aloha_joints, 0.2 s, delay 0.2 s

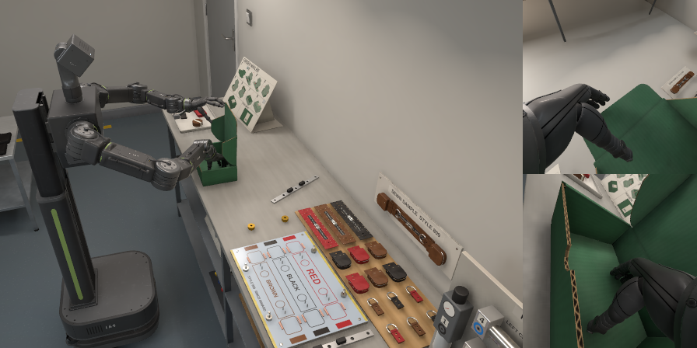R joints 67 27 -84 85 60 -46 16, 573 -12 833, 2 1 -100, 69 73 2, 81, tips 13 -8 103, 18 89 104, 3 90 105, -11 90 102, -24 88 86. L joints 64 45 -70 115 -11 -36 81, 603 51 1084, 73 -40 -55, -48 27 -83, 81, tips 12 10 103, 17 -89 104, 4 -89 106, -11 -90 102, -23 -87 86. Torso joints 701. Base. Camera 275 -1713 1947, 24 80 -55, 96 -29 1
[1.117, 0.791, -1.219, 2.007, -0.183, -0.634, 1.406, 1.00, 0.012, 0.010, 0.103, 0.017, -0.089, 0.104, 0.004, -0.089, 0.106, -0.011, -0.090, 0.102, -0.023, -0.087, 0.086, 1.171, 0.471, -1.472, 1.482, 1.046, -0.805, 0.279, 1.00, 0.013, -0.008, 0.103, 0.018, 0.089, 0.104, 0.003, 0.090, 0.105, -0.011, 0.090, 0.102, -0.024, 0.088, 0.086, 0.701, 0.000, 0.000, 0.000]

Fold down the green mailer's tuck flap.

[1.057, 0.646, -1.132, 1.704, -0.335, -0.428, 1.450, 1.00, 0.012, 0.010, 0.104, 0.017, -0.089, 0.104, 0.004, -0.089, 0.106, -0.010, -0.090, 0.102, -0.024, -0.088, 0.085, 1.169, 0.462, -1.479, 1.466, 1.060, -0.814, 0.269, 0.87, 0.014, -0.006, 0.104, 0.017, 0.089, 0.104, 0.004, 0.084, 0.106, -0.011, 0.090, 0.102, -0.024, 0.087, 0.086, 0.700, 0.000, 0.000, 0.000]
